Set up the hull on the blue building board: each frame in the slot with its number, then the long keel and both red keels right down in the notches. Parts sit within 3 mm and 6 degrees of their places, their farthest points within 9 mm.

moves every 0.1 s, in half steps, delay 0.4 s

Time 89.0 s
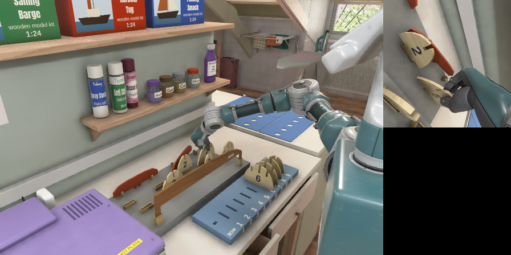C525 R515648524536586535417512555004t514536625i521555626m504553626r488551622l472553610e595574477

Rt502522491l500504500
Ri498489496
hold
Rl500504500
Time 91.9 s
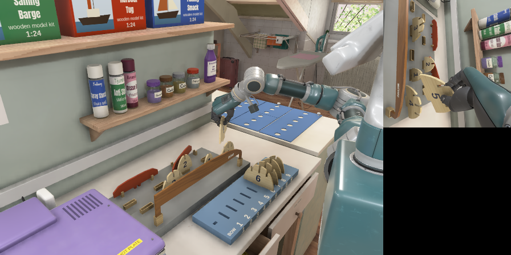C525 R532609502503588548401509490000t516540624i521557627m504553625r488549621l472560610e632581469

R534498456498462500500
R536500456498462500500
R534498456499462502500
R536498456499462502500
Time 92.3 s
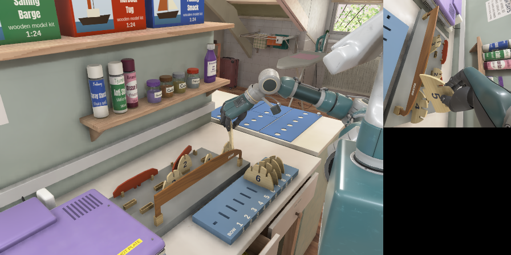C525 R539609492488587547407507463000t516540624i521557627m504553625r488549621l472560610e640589463

R534500456498462500500
R534512456498462500500e519532477
R534530456499462502500
R535554458499462502500
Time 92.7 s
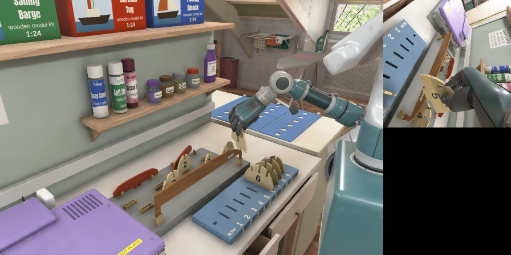C525 R546609483475588541421506439000t516540624i521557627m504553625r488549621l472560610e646595458

R535576458500462500500
R530586464500466500500e526532463
R523588469498474500500e520530466
R514584482498484500500e516522473
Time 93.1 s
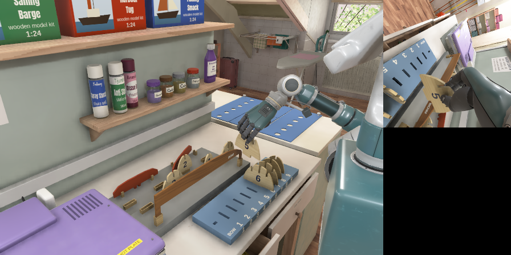C525 R552615474463587532441504419000t516540624i521557627m504553625r488549621l472560610e651601453

R506576490e512514481
R501554496500498500500
R500530498
R500512498
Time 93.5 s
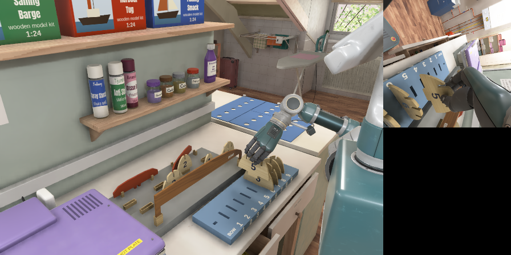C525 R557634468457587523458504409000t516540624i521557627m504553625r488549621l472560610e655607446

hold
hold
hold
R500498498
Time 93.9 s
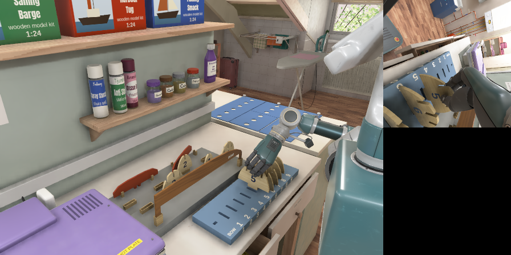C525 R557642468457587523459504409000t516540624i521557627m504553625r488549621l472560610e656608444

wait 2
R498500500
hold
R500498498
hold
R499500496
R498504499500498500500
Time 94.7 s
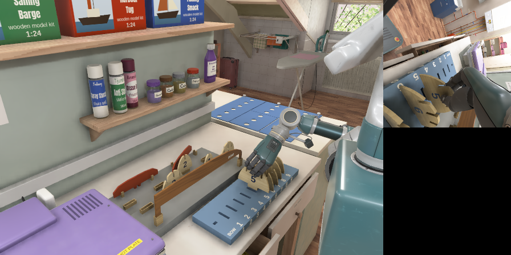C525 R557642468457587523459504409000t516540624i521557627m504553625r488549621l472560610e656608444

R496508501498496500500
R496508501498496500500
R498510499
R500510498
R501510498
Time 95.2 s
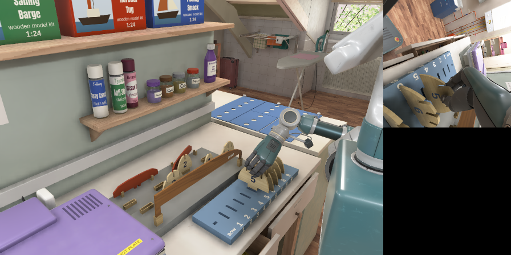C525 R557643468457587522460503409000t516540624i521557627m504553625r488549621l472560610e656607445

R501508498
R500510498
R500514498
R500514500500500498500
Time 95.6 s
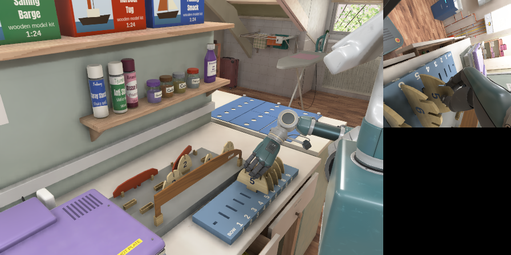C525 R557645468456587521461503408000t516540624i521557627m504553625r488549621l472560610e655607445

R500514500
R500512498
R500510498
hold
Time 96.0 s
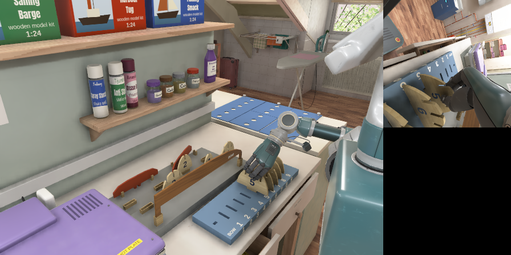C525 R557647468456587521461503408000t516541624i521557627m504553625r488549621l472560610e656607445

hold
R500502498t501512496i500493498m500497499r500499499
R500500498t500501500i500499500m500499500r500499500
R500496498t500499500i500501500m500501500r500501500l500501500
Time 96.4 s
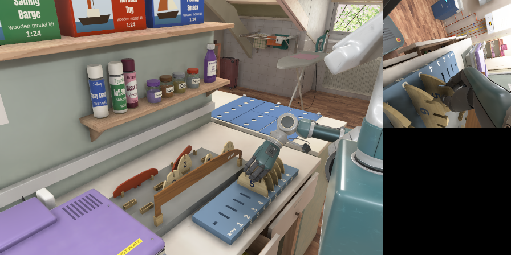C525 R557648468456588521461503408000t516541624i521557627m504553625r488549621l472560610e655607445

R499492496t500499500i500501500m500502500r500502500l500502500
R499482496t500499499i500502499m500502499r500503500l500503500e500506498
R499468496t500498499i500502499m500503499r500503500l500503500e496504501
R500442498t499492500i499507499m500508500r500511500l500507500e496496507
R498416499t499489501i500508500m500510501l500508500e491490515
R498402499t499492501i500505500m500508501r500509500l500504500e488486519
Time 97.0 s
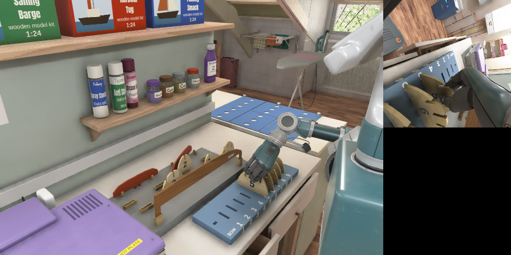C525 R557647468457588521461503408004t516538624i521559627m504555625r488550621l472561610e655607445

R498404499r500507500e485484522
R495424503500508500500t500499500e486486520
R491446513500516498500e490486517
R487472522501526498500e494492510
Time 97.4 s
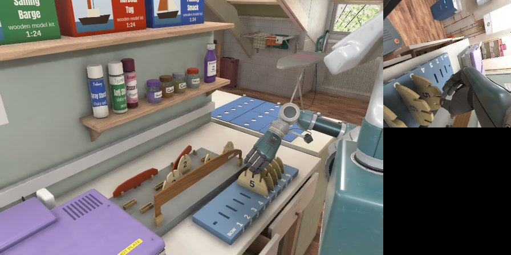C525 R557633468457588521461503408021t515529624i521566626m504564625r488561621l472569610e654606448

R483490529501534498500
R479500532501538498500
R480500534501540498500
R480500534503540497500
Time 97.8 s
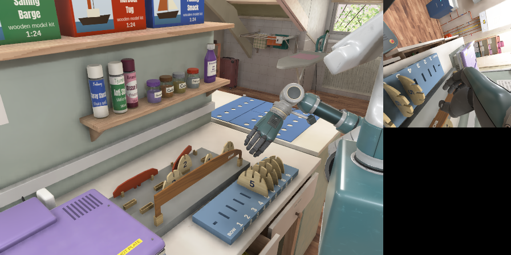C525 R556618470459588524454503411024t515528625i521567626m504566625r488566621l472569610e651603451

R480500534504540499500
R479500532502538500500e494494508
R480498534501538498500e489492513
R480498534503540497500
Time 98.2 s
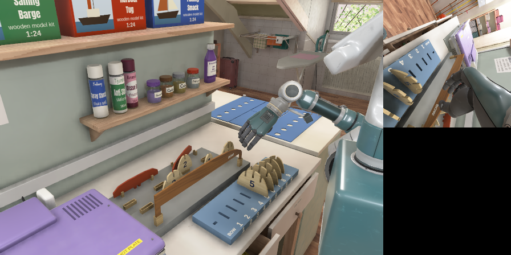C525 R552618478469589535431505428024t515528625i521567626m504566625r488567621l472569610e651600453

R480500534503540497500
R480498534501538498500
R480498536501538498500
R480500536501540498500
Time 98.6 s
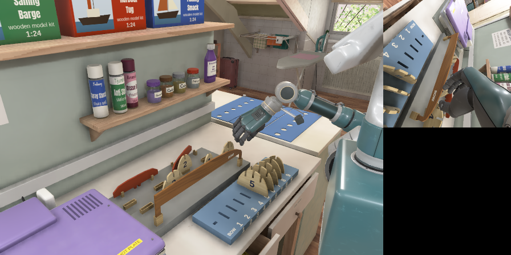C525 R548618487482588543413507450024t515527625i521567626m504566625r488567621l472569610e648597456

R480500534504540499500
R480500534504540499500
R480500534501538498500
R480498536501538498500
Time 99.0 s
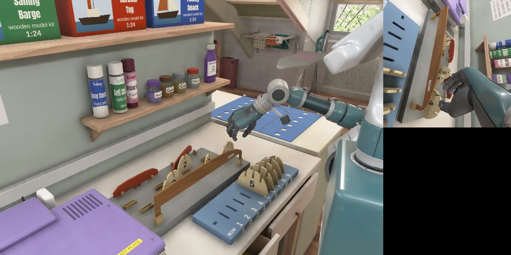C525 R545618495497588547403509477024t515527625i521567626m504566625r488567621l472569610e644591461

R480500536501540498500
R480506536501540498500
R482516534503538497500
R486536526503530497500
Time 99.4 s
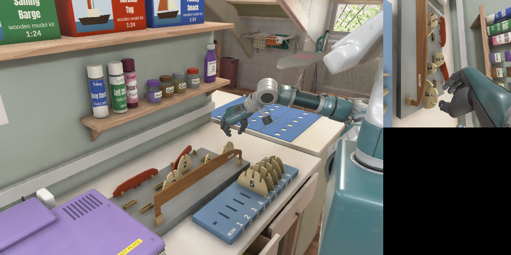C525 R541618503512588547401510505024t515527625i521567626m504566625r488567621l472569610e637584466

R490552519502522500500
R496546509500512500500
R500528500
R501512498
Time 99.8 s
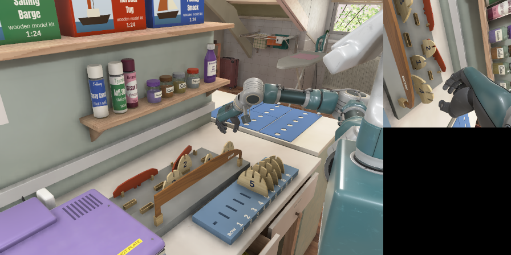C525 R537620511526587542406512533024t515528625i521567626m504566625r488567621l472569610e627579471

hold
hold
hold
R501516496t500506500i500493499m500495500r500496500l500494500
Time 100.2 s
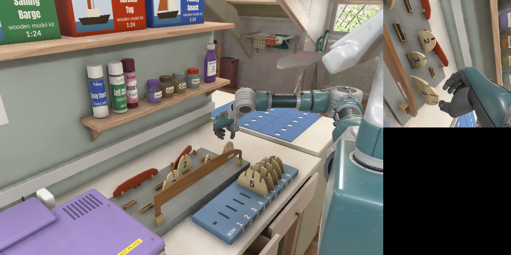C525 R536629513530587540409513540024t515527625i521567626m504566625r488567621l472569610e625578471

R503536495
R503550495t500505500i500494500m500495500r500496500l501494500
R501548496t500505500i500495500m500495500r500496500l501494500
R501536496t500505500i500495500m500495500r500496500l500494500
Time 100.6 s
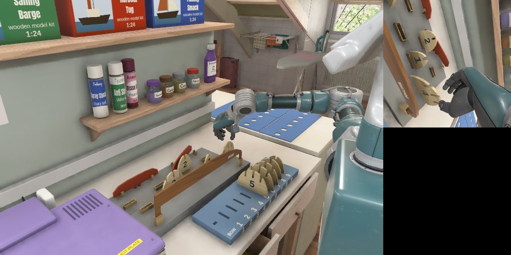C525 R536630513529587540409512540021t515529625i521565626m504565625r488566621l472567610e625578472

R501520496t500505500i500494500m500495500r500496500l500494500
Rt500505500i500495500m500495500r500496500l500494500
R501502498t500500499i500500499m500495500r500496500
Rt500506498i499496498m500499499r500493500l500496499
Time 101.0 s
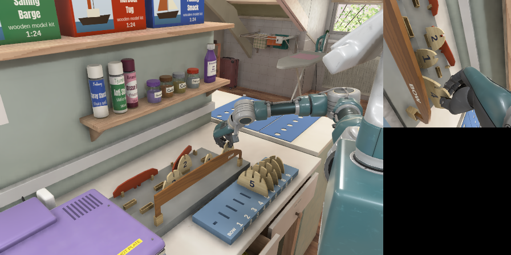C525 R536640513530587540409513540007t515536625i521557626m504558625r488560621l473559610e625579472

R501500498500502500500t502516494i499491497m500498498r500493500
Rt502523491i499487496m501497498
Rt502518493i499489496
Rt502516494i499488495r500498499
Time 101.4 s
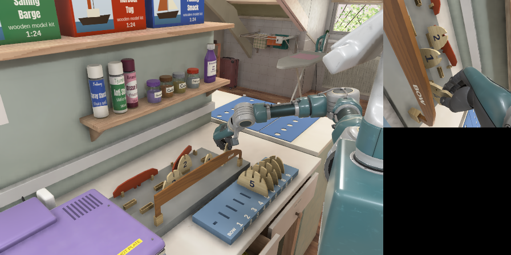C525 R536641513529587540409512540003t515536625i521556625m504553626r488554622l472552609e624579472

Rm500497498r500497499
hold
hold
hold
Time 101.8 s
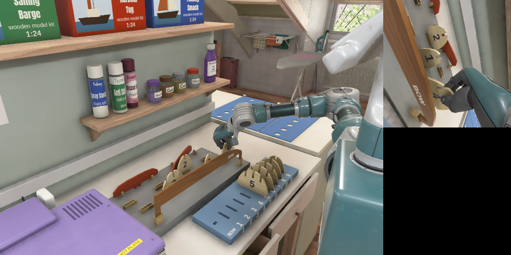C525 R536641513530587540409512540000t515539624i520556626m505554625r488551622l472551609e624579472

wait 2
Rt501516494i500490496m500498499r501497499l500504500
hold
Rl500505500
Ri499489496l500505501
hold
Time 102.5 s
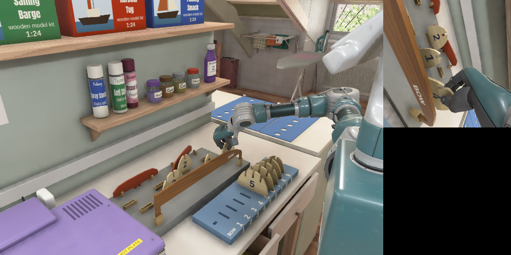C525 R536641513530587540409512540000t515539624i520556626m504553624r487550622l472551609e624579472

hold
hold
hold
hold
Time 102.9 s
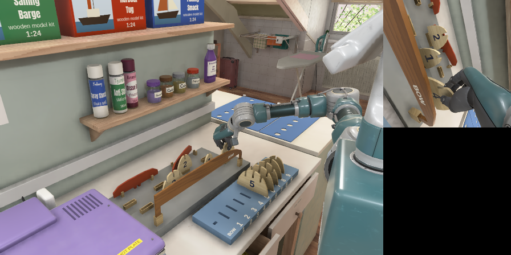C525 R536641513530587540409512540001t515539624i521556626m504554625r488549622l472558609e624579472

R503488495
R503472495
R501444496502498500500
R500418492502494500500
R505404480500486502500
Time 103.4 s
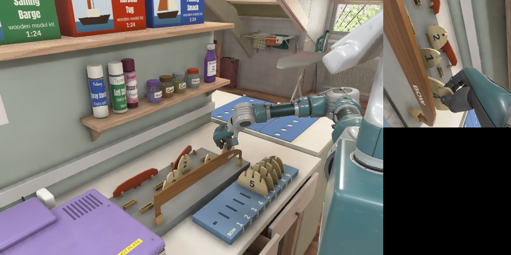C525 R537641513530587540409512540001t515539624i520556626m504554625r488549622l472559610e624579472

R509402469499478502500
R512412460499470502500
R513426453500464502500
R514454451500462502500e532522481
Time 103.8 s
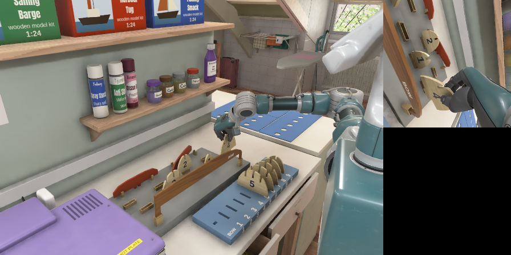C525 R537626511527587542407512536001t515539624i520556626m504554625r488549622l472559610e628579471

R515480453499462502500e532528480
R515496453499464502500e532528480
R515498453499464502500e531528478
R514500451498462500500
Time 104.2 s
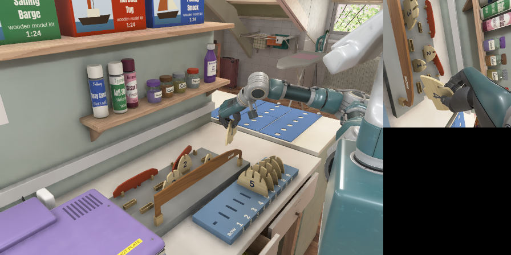C525 R539611502515587547401510512001t515539624i520556626m504554625r488549622l472559610e635582467

R512498451499462502500
R515500453499462502500
R515498455499462502500
R515498455499462502500
